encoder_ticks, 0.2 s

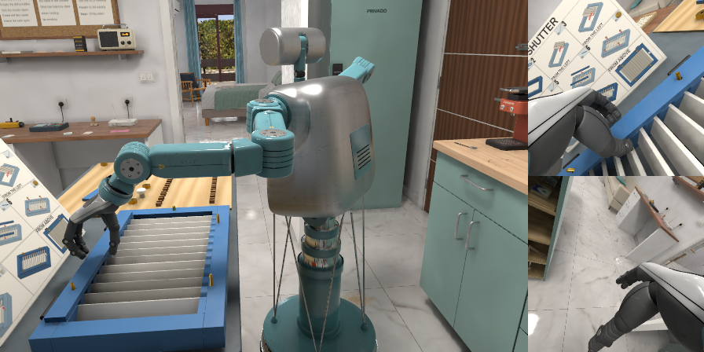R joints 28 112 -79 143 -10 -32 102, 261 -395 795, -8 0 -100, 100 0 -8, 96, tips 15 -12 123, 21 106 124, 4 106 125. L joints 106 132 -92 90 91 -55 -7, 186 744 938, 1 1 -100, -80 -59 -1, 44, tips 15 -17 125, 21 -76 125, 4 -76 125. Torso joints 245. Base. Camera -499 1140 1340, 52 -79 -33, -84 -54 -2
2362,3320,1147,3675,1936,1681,3212,96,15,-12,123,21,106,124,4,106,125,3253,3549,1000,3066,3080,1426,1965,44,15,-17,125,21,-76,125,4,-76,125,245,0,0,2048

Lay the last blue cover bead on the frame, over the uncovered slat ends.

2362,3320,1147,3675,1935,1681,3213,96,15,-12,123,21,106,124,4,106,125,3244,3548,1021,3067,3085,1412,1967,45,15,-17,125,21,-76,125,4,-76,125,245,0,0,2048
